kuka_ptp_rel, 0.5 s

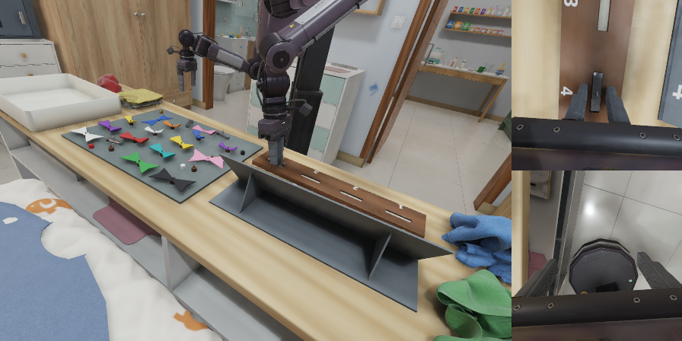R joints 5 0 -19 107 5 -112 30, 442 -110 835, 0 0 -100, -26 -96 0, 110. L joints 70 131 -116 126 -57 -22 45, 63 511 817, -18 15 -97, 57 82 2, 25. Torso joints 727. Base. Camera 184 1130 1157, -9 -84 -53, -99 3 12

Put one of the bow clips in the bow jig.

R: PTP_REL {A1 0.13, A2 -0.02, A3 -0.07, A4 -0.15, A5 0.00, A6 -0.02, A7 0.07}
L: PTP_REL {A1 -1.32, A2 3.73, A3 10.15, A4 2.97, A5 -5.70, A6 7.70, A7 -6.75}
